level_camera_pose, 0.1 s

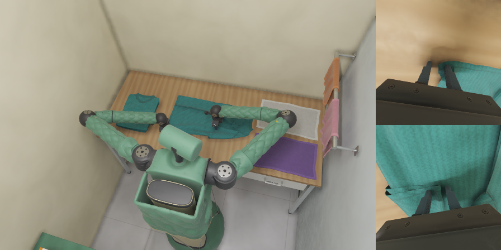R 47 1860 1160, 0 100 0, 27 0 96, 35. L -348 1862 1148, 4 99 13, 28 -14 95, 32. Base. Camera 2698, -8 84 54, 100 10 0
R512965540500600500527500596035 L413966537504599513528486595032 B500500500

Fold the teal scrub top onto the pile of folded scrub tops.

R512965540501600500527500596030 L413966538504599513528486595026
